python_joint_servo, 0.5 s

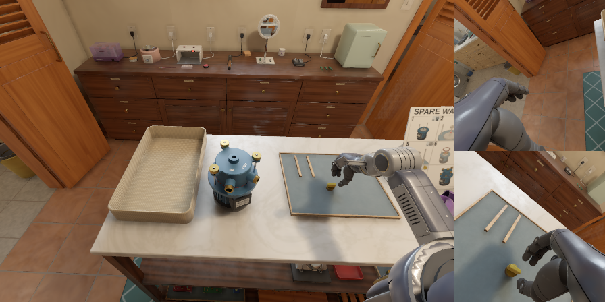R joints 91 51 -76 93 47 -67 7, 448 -470 84, -1 0 -100, 97 -25 -1, 28, tips 15 25 125, 24 68 125, 6 69 125, -10 40 66, -22 39 60. L joints 95 85 -58 113 76 -91 32, 378 441 308, 0 0 -100, -94 -35 0, 96, tips 15 12 123, 21 -106 124, 4 -106 125, -13 -107 122, -28 -104 102. Torso joints 633. Base. Head -12 45. Camera 99 -4 643, 70 -15 -70, -21 -98 1
right.servo_j([1.594, 0.891, -1.324, 1.624, 0.813, -1.169, 0.122])
right.gripper.move(0.028)
right.move_thumb(0.015, 0.025, 0.125)
right.move_index(0.024, 0.068, 0.125)
right.move_middle(0.006, 0.069, 0.125)
right.move_ring(-0.010, 0.040, 0.066)
right.move_little(-0.022, 0.039, 0.060)
left.servo_j([1.660, 1.491, -1.017, 1.967, 1.325, -1.585, 0.563])
left.gripper.move(0.096)
left.move_thumb(0.015, 0.012, 0.123)
left.move_index(0.021, -0.106, 0.124)
left.move_middle(0.004, -0.106, 0.125)
left.move_ring(-0.013, -0.107, 0.122)
left.move_little(-0.028, -0.104, 0.102)
torso.move(0.633)
base.move(0.000, 0.000, 0.000)
head.move(-0.207, 0.787)

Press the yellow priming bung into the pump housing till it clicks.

right.servo_j([1.567, 0.841, -1.340, 1.589, 0.712, -1.132, 0.205])
right.move_index(0.024, 0.069, 0.126)
right.move_ring(-0.010, 0.041, 0.065)
right.move_little(-0.021, 0.039, 0.060)
left.servo_j([1.660, 1.491, -1.017, 1.968, 1.325, -1.585, 0.564])
